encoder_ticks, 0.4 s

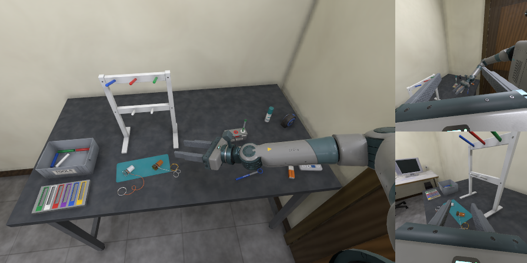R joints 54 47 -96 110 -43 -13 -65, 580 -40 987, 51 80 -31, 79 -58 -22, 61. L joints 10 41 50 137 -52 83 -7, 355 304 1393, 38 -92 -7, -92 -38 11, 128. Torso joints 875. Camera 131 -13 1598, 65 -12 -75, -18 -98 0
2664,2586,951,3305,1555,1902,1304,61,2159,2519,2617,3602,1461,2995,1967,128,875

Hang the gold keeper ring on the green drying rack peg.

2720,2478,820,3119,1552,1965,1222,61,2159,2518,2618,3602,1462,2995,1967,128,875
